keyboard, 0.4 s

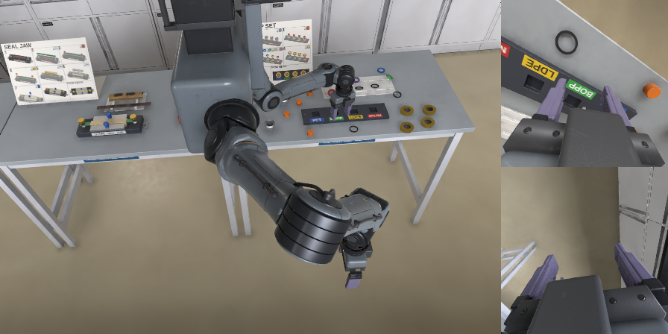R 201 1006 466, 0 100 0, 2 0 -100, 94. L 320 1202 1277, 0 100 0, -92 1 -40, 59. Base. Camera 1265, -5 77 64, 100 6 0

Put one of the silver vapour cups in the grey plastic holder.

L> a80 r4 w45
